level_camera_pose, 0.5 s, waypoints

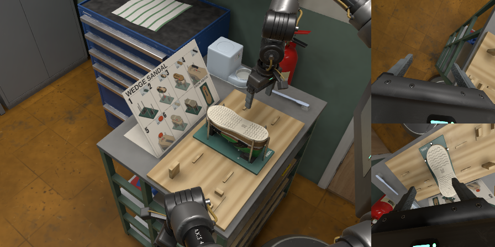R 245 818 851, -4 100 3, -78 -1 -63, 90. L -71 929 410, -36 92 16, 40 0 92, 98. Base. Camera 1096, 0 74 67, 100 0 0
R561704463496600503422499437090 L482732353464592516540500592098 B500500500

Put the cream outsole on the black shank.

R564701463497600503420499441090
